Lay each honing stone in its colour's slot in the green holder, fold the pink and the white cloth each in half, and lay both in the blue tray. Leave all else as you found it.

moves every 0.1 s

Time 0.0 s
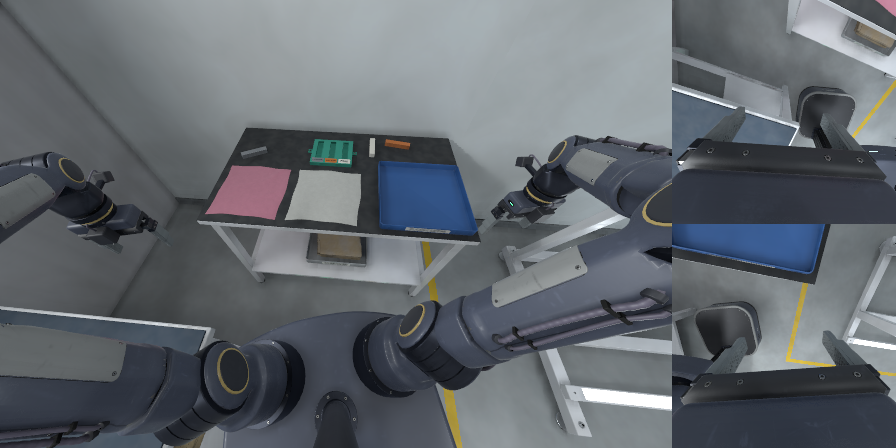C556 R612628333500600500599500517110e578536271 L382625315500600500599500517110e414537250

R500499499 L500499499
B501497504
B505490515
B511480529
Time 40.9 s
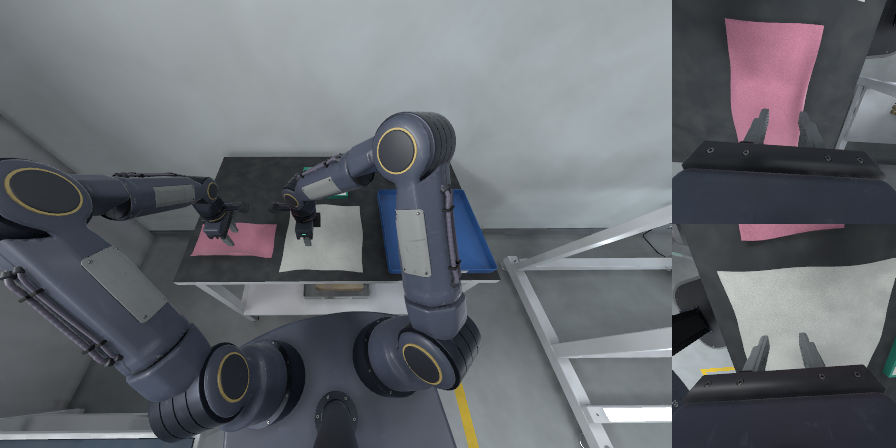C556 R481665346500600500499500600042e531553317 L417665346500600500500500400042e411552289

R557499515 L557499514
R557500515 L557499514
R557501515500499500500 L558501514
R554503514 L555503514
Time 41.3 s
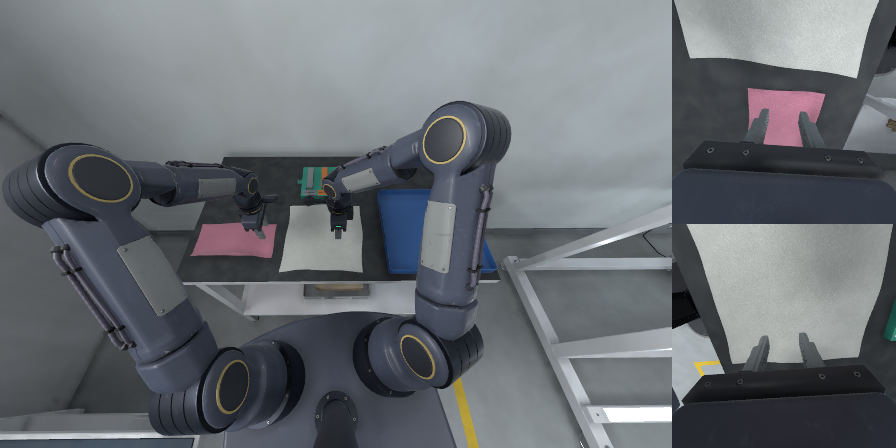C556 R505665353500600500499500600042e547550317 L442665352500600499501499400042e422554298

R543506512 L545506511
R532510509 L533510508501499500500
R520516505 L519517504
R511522502 L510522502
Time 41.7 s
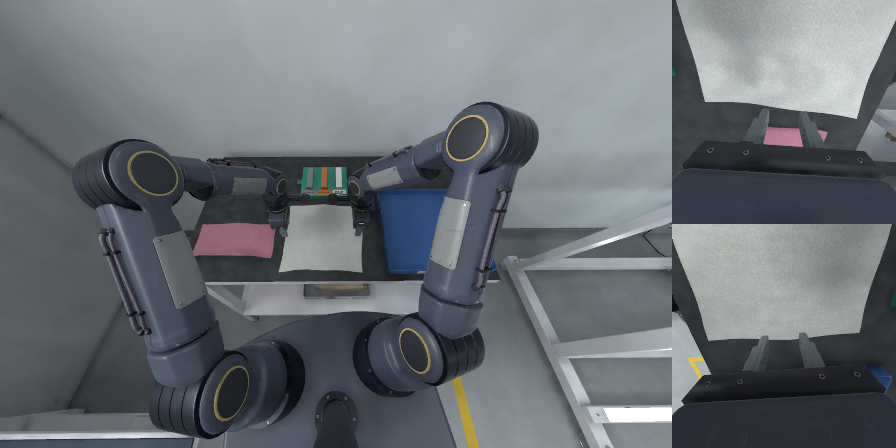C556 R519669357499600500498500600042e554552318 L456669356499600500502500400042e431558305

R504524500 L504523501
R501522500 L501522500
R500512499 L500513499
R500503499
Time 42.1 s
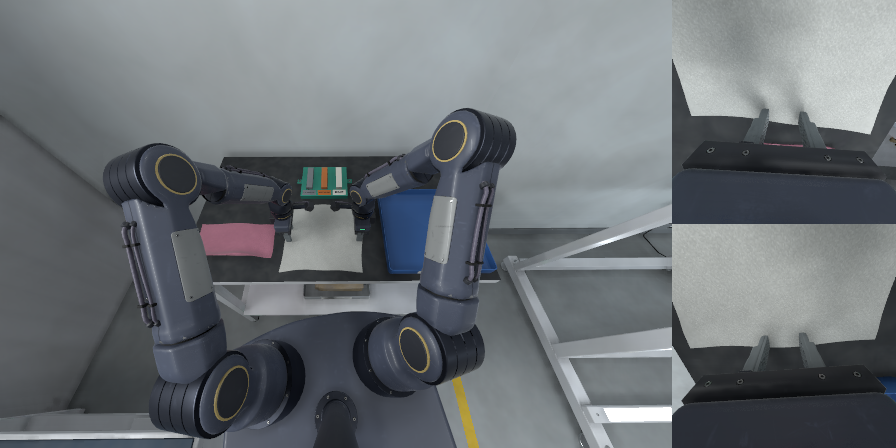C556 R521678358500600500498500600042e552557323 L458678357500600500502500400042e433562309

L500499498
hold
hold
hold
R499500499 L499499499
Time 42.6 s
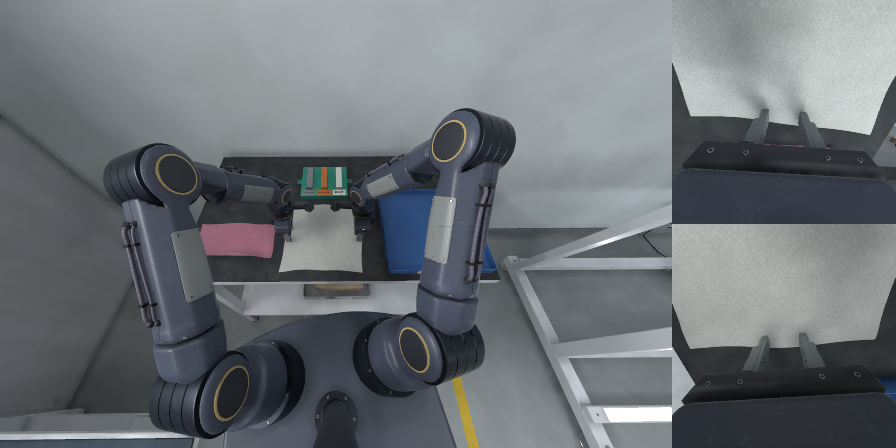C556 R521679358500600500499500600042e552557323 L458679357500600500502500400042e433562309

R498500499 L498499499
hold
hold
hold
R502499496500501500500 L500500499500501500500
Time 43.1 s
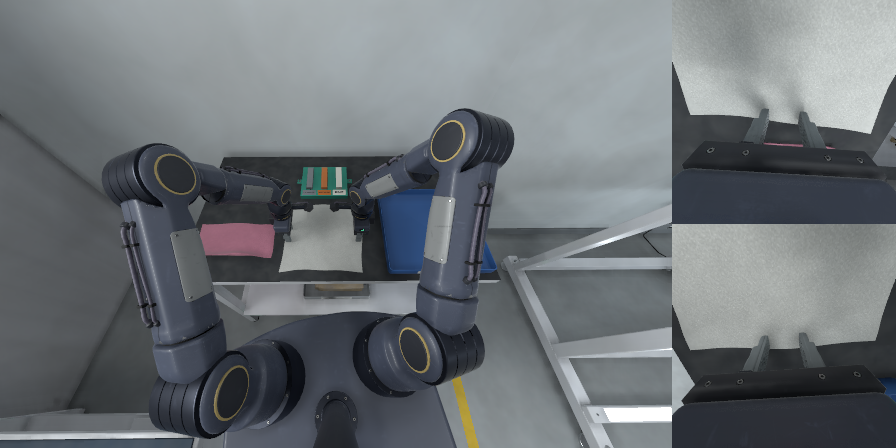C556 R520679358500600500499500600042e552557323 L457678357500600500502500400042e433562309

R503499494500502500500 L499499499499503499500
R502499496
R501499498 L499499500
hold
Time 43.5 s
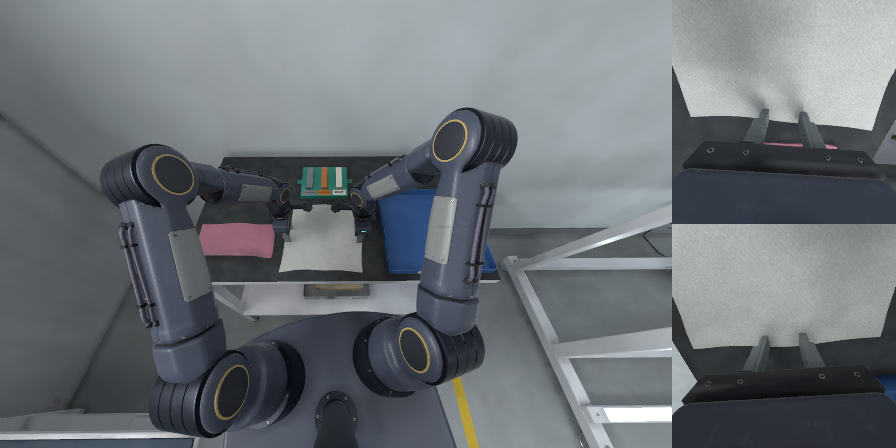C556 R521679356500600500500500600042e552556323 L457678357501600499499499400042e432563309

hold
L500500499
R500500499 L500501499501500501500
R500501499 L500502499
R500502499 L500502499
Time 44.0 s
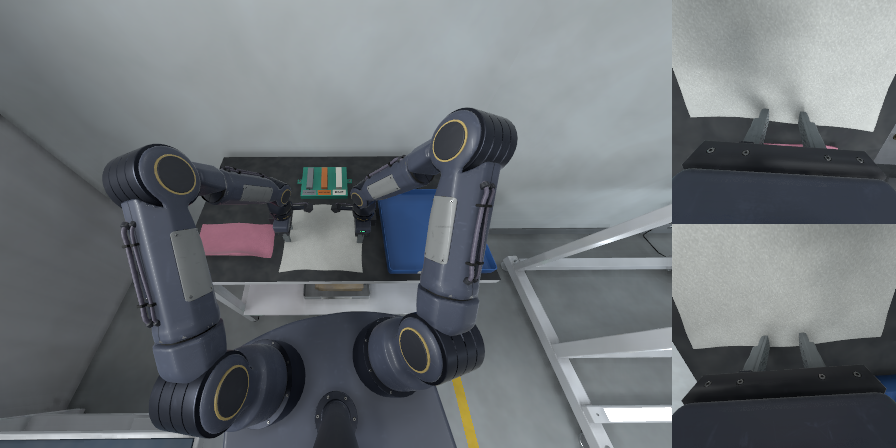C556 R521679356500600500500500600042e552556323 L457679357500600500499500400042e432563309

R500503500 L499502499
R500502500 L499502499501499500500
R500503500501500499490 L499503499501499500490
R500503499 L500503499500500500500
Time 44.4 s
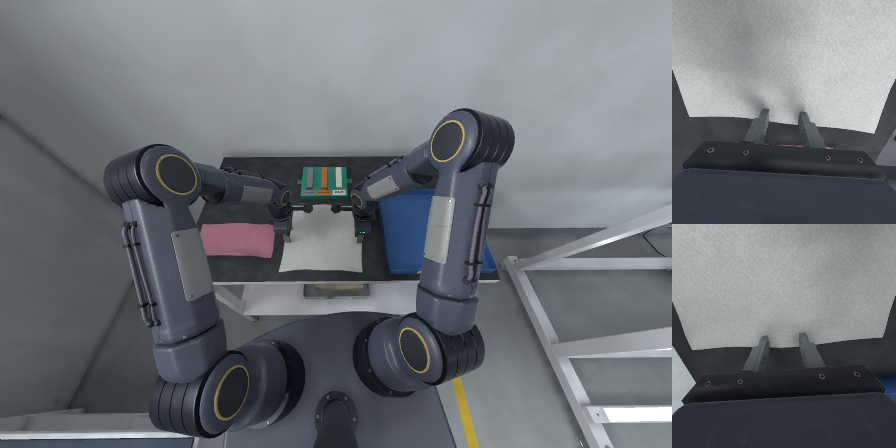C556 R521680357500600500500500600042e552557323 L457680357500600501500501400042e432563310

R500502498500500500490 L500503498500500500490
L499502497500500500500
R500502497 L499502498500500500490
R500502497500500500490 L499502498500500500490
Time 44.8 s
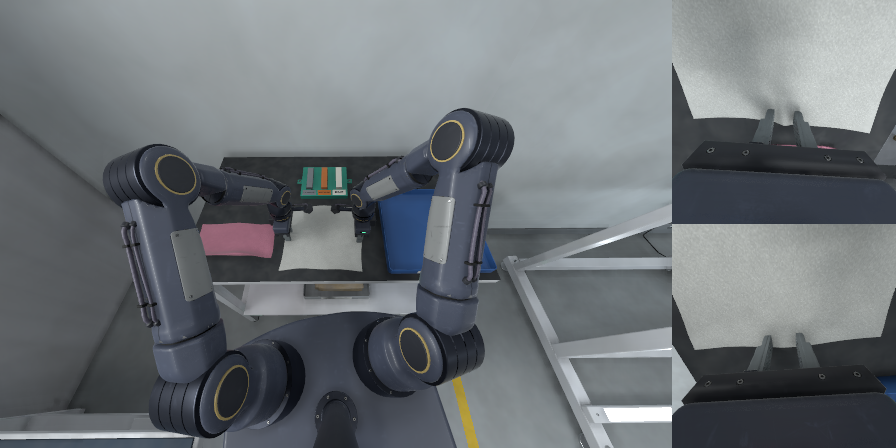C556 R521679356500600500500500600033e552556323 L457680356500600500500500400024e432563310

R500502497500500500490 L500502498501500500490
R500501496500500500490 L500502497500500500490
R500502496500500500490 L500502497500500500492
R500502496500500500490 L500502497500500500493
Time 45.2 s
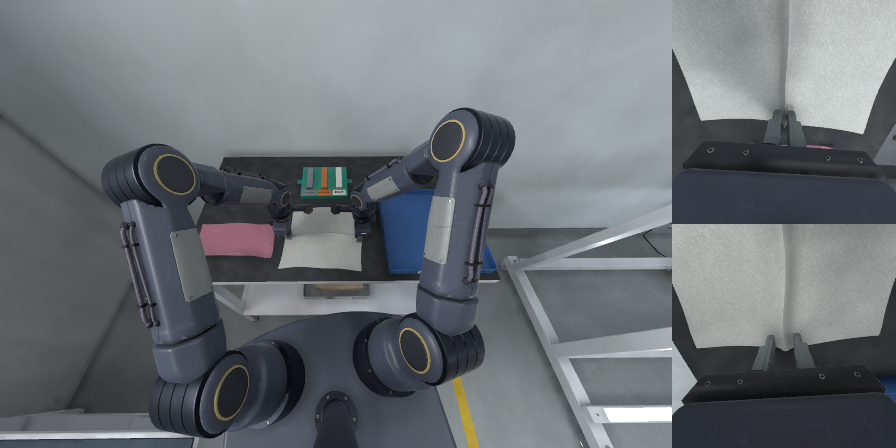C556 R521679355500600500500500600025e552556323 L457680356500600500500500400008e432562309

R500502498500500500490 L500502497500500500495
R500502498500500500490
R501502499500500500493
R501502499500500500493
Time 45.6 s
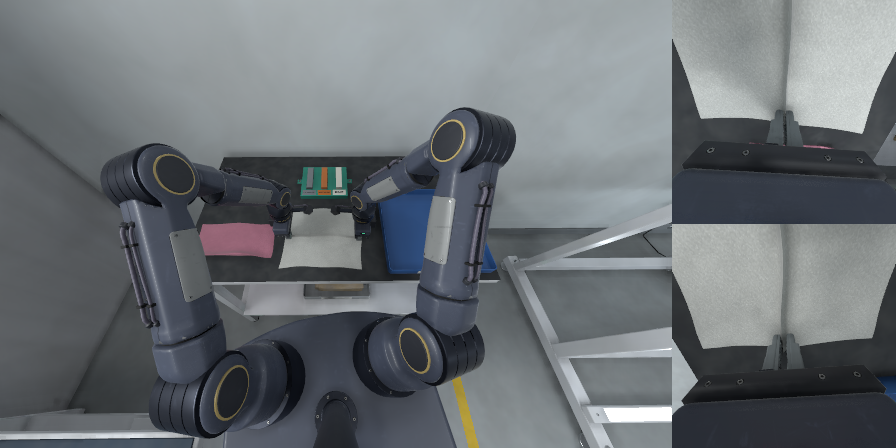C556 R521679355500600500500500600007e552556323 L457680356500600501500501400002e432562309

hold
R501502499500500499497
hold
hold
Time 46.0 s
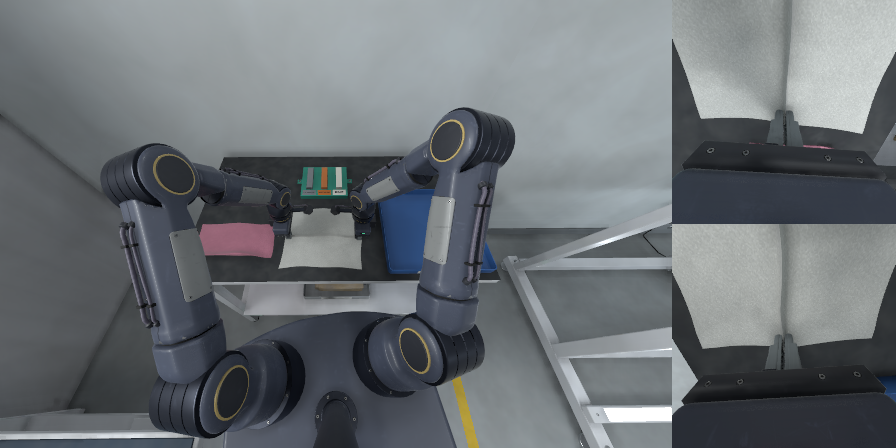C556 R521679355500600500500500600002e551556323 L457680356500600501500501400002e432562309

hold
R500488494 L500487493
R500472488 L500472487
R500459483 L500458483
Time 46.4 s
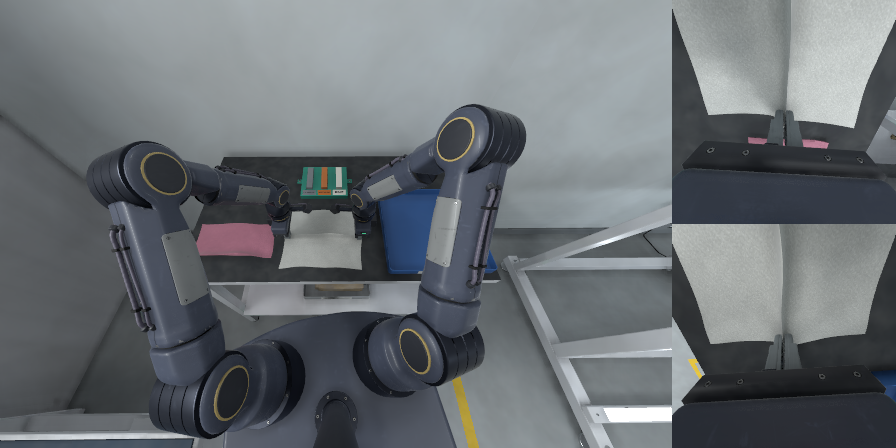C556 R521674352501600500500500600002e553552318 L457674353500600500500500400002e431558305

R499452482 L500452481
R499451482 L500451482
R499453482 L500453483
R499461486500501500500 L500460487499501500500
